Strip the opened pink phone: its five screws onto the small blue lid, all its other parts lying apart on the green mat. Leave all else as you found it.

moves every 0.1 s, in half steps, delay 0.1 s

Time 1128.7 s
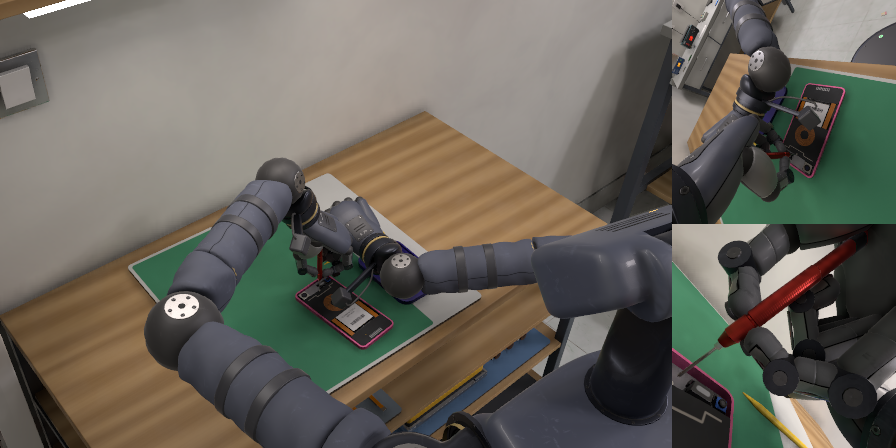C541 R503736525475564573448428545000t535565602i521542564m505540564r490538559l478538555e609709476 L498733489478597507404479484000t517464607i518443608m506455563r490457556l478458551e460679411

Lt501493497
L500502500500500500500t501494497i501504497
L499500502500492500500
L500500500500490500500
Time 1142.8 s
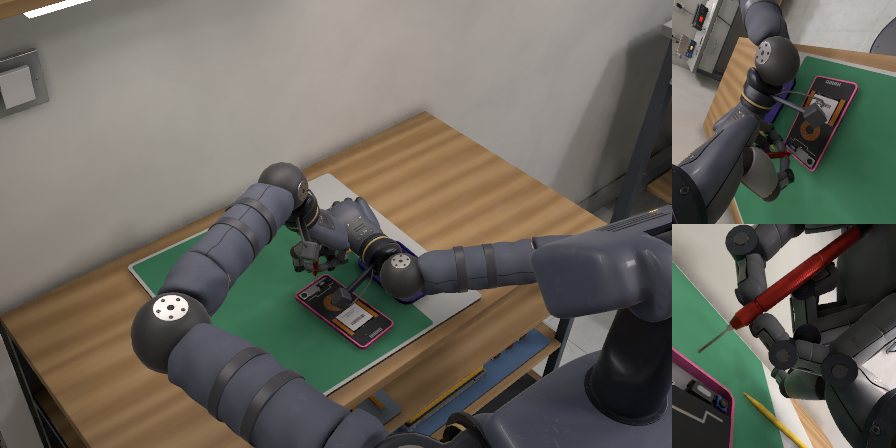C541 R503736525475564573448428545000t535565602i521542564m505540564r490538559l478538555e609709476 L496731490470595511411477462000t518464606i519443608m506455563r490457556l478458551e456675407

L488500505516474508500e488492483
L485502506516472508500e490492484
L488502505516472508500
L491502505516474508500
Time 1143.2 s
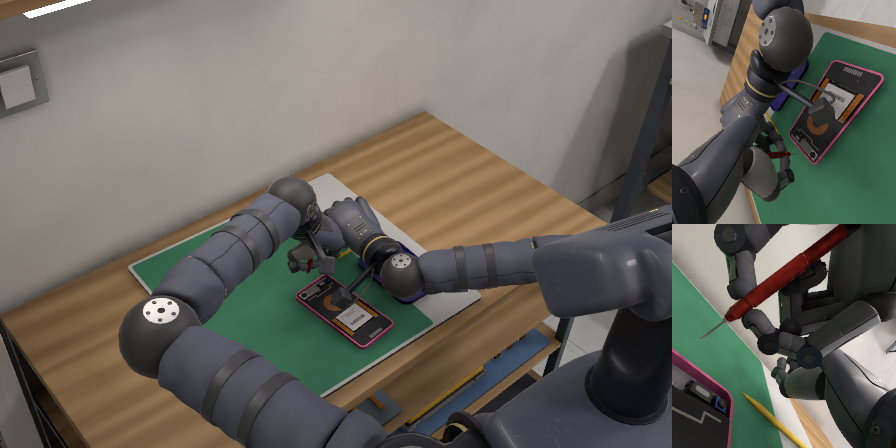C541 R503736525475564573448428545000t535565602i521542564m505540564r490538559l478538555e609708476 L492731492462591516422477442000t518464606i519443608m506455563r490457556l478458551e454673403

L493508505516480508500
L493514502514484509500
L497518500511492506500
L501518498506498505500
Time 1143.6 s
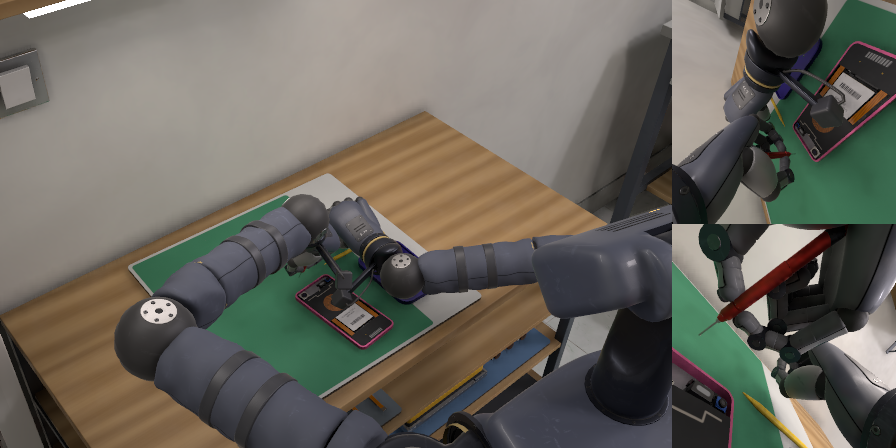C541 R503736525475564573448428545000t535565602i521542564m505540564r490538559l478538555e609708476 L490733493453586519434481427000t518464606i519443608m506455563r490457556l478458551e453672402

L501514498
L501510498503500503500
L500508500502500501500
L498504499
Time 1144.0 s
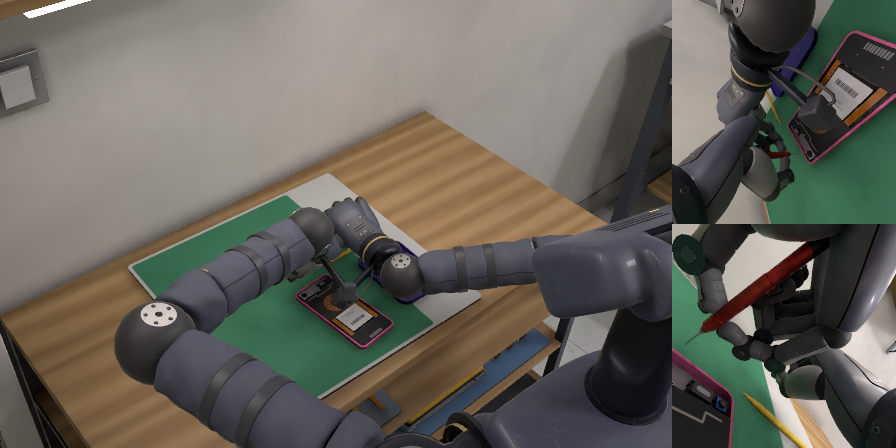C541 R503736525475564573448428545000t535565602i521542564m505540564r490538559l478538555e609708476 L490736493451584522435481426000t518464606i519443608m506455563r490457556l478458551e453674402

L498502499498500499500
L500504500
L501504498497500497500
hold
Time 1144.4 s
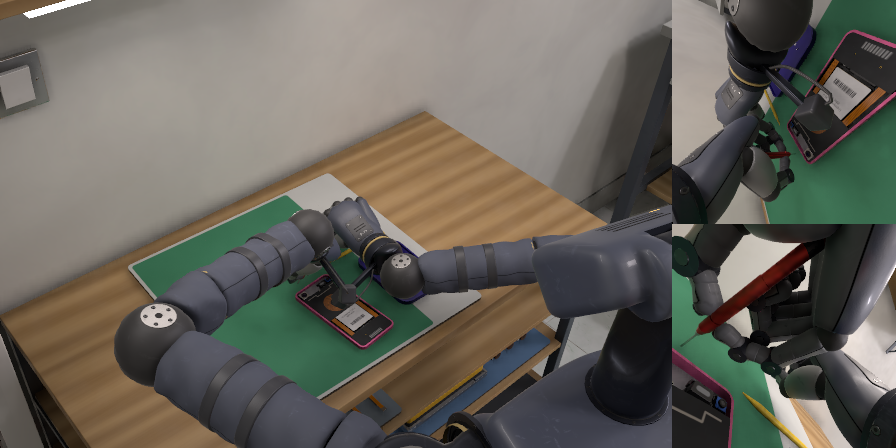C541 R503736525475564573448428545000t535565602i521542564m505540564r490538559l478538555e609708476 L490736493451584522435482426000t518464606i519443608m506455563r490457556l478458551e453674402

L501504498497500497500
hold
hold
Lt501493497i500505498
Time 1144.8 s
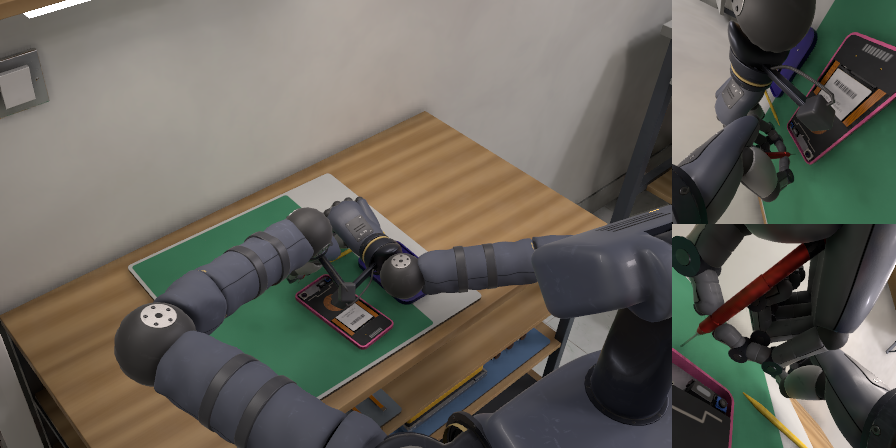C541 R503736525475564573448428545000t535565602i521542564m505540564r490538559l478538555e609708476 L490737493452585521435482426000t517464606i519443608m506455563r490457556l478458551e453674402

L501506498497500500500t501494497i500504498
L503506497t501495498i500503499l500500501
L503504497497500497500m500501502r500501501l501500502
Lt501496498i500502499m500501503r500501503l501501502
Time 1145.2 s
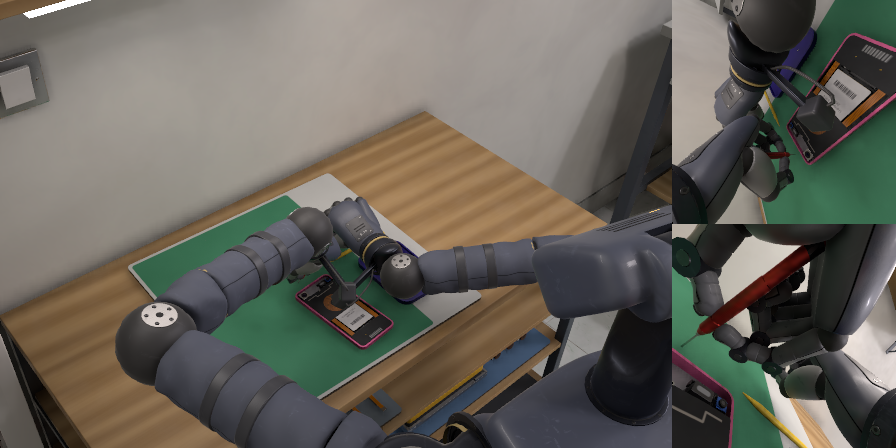C541 R503736525475564573448428545000t535565602i521542564m505540564r490538559l478538555e609708476 L490737493452585520435481426000t517464607i518443608m506455563r490457556l478458551e453674402

L501506498497500497500m500501504l501501503
R500500500 L503506497497498497500t501497498r500501503
L503506497497498497500m501501503r500501503l500501502
L503506497i500502499m501501503l500501502
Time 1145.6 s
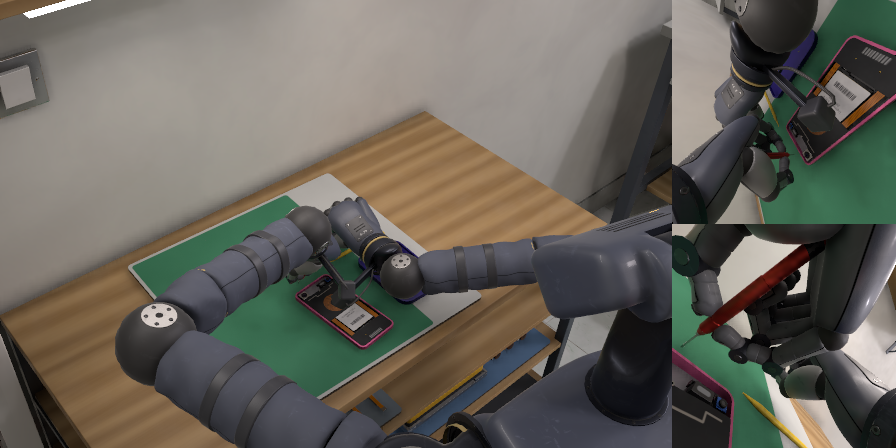C541 R503736525475564573448428545000t535565602i521542564m505540564r490538559l478538555e609708476 L490737492453586519435481426000t517464607i518442608m506456566r490458559l479459554e453674402

hold
Lt501497499m500501503r500500501
Ll501500501
Lr500500501
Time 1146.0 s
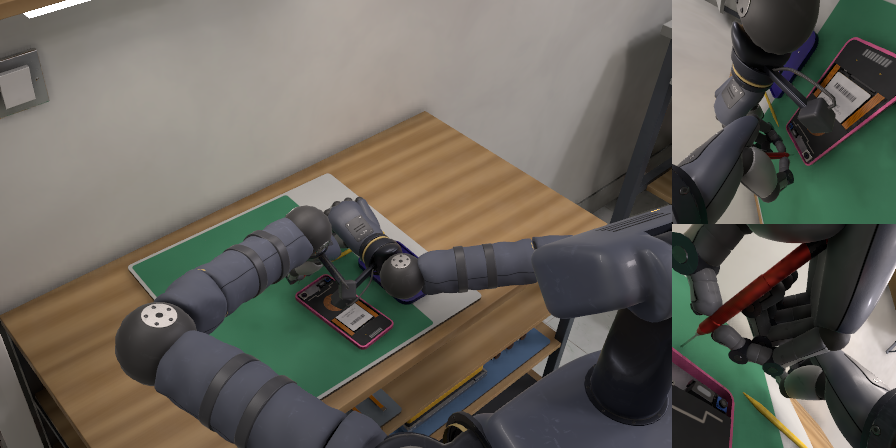C541 R503736525475564573448428545000t535565602i521542564m505540564r490538559l478538555e608708476 L491737492454587518435481426000t517464607i518443608m506456568r490459561l478460556e453675402

hold
hold
Lm501500502
hold
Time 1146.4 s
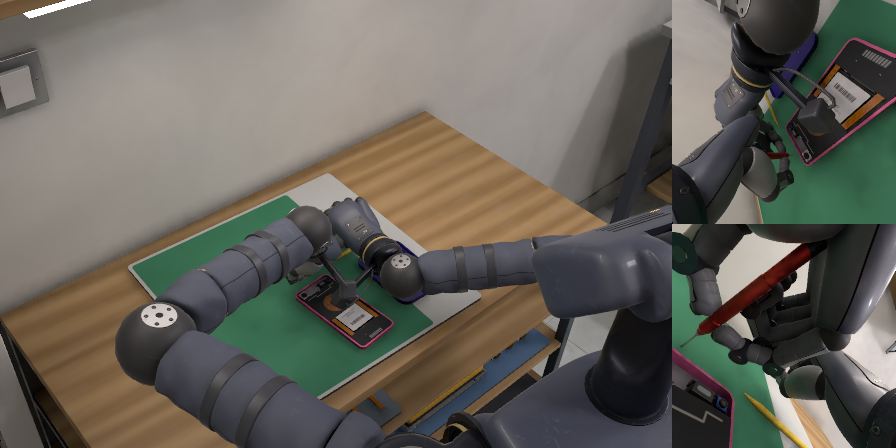C541 R503736525475564573448428545000t535565602i521542564m505540564r490538559l478538555e608708476 L491737492454587518435481426000t517465607i518443608m506456569r490459562l479461557e453675402

hold
hold
Lm500501501r500501501
hold
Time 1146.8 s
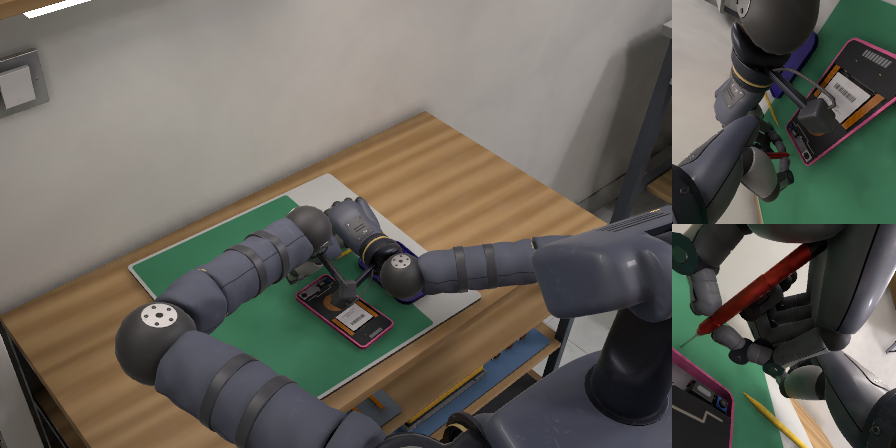C541 R503736525475564573448428545000t535565602i521542564m505540564r490538559l478538555e608708476 L491737492454587518435481426000t517465607i518443608m506455570r490459562l479461557e453675402

hold
hold
hold
hold
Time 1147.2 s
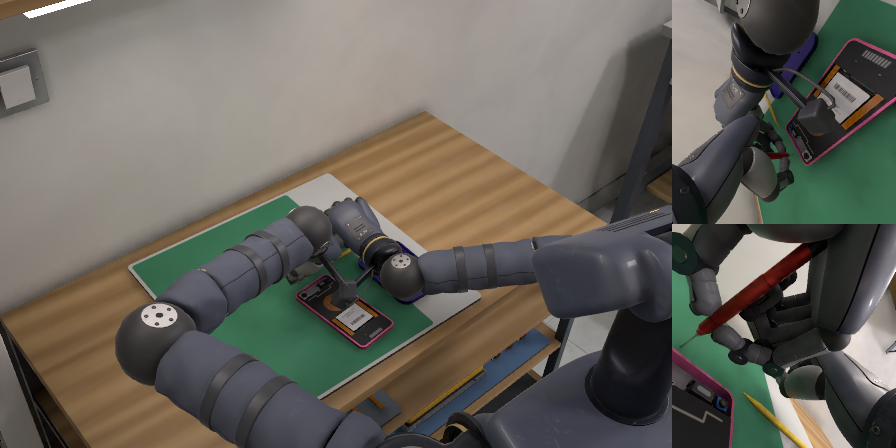C541 R503736525475564573448428545000t535565602i521542564m505540564r490538559l478538555e608708476 L491737492454587518435481426000t517465607i518443608m506456571r491460563l479461557e453675402

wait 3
Lt501496498
Lt502493497i501504498m501501499r499499499
Lt502491496i501506497m501500497r500500497l500500498
hold
Lm500500497r500500497l500500498
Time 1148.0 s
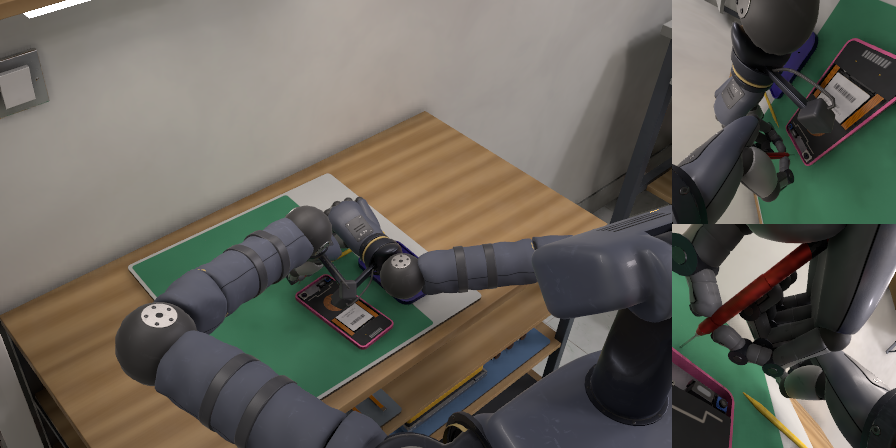C541 R503736525475564573448428545000t535565602i521542564m505540564r490538559l478538555e608708476 L491737492454587518435481426000t517464607i519443608m506456570r490459562l479460556e453675402

Lm500500497r500500497l500499498
Lm500500497l500499498
Lm501500497r500499497l500499498
hold
L500504500499502502500
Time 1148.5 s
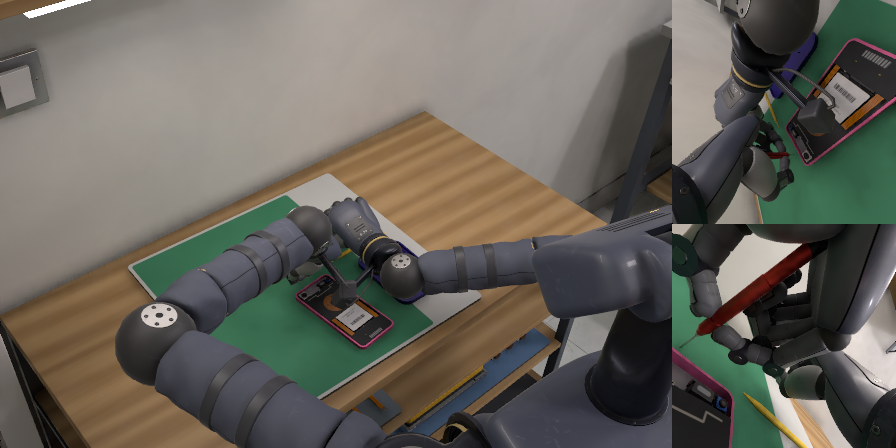C541 R503736525475564573448428545000t535565602i521542564m505540564r490538559l478538555e608708476 L491737492454587518435481426000t517464607i518443608m506455567r490459558l478459553e453675402

Lm500500497r499499499l500499499
L500502500502500501500
L500500500
L500498500
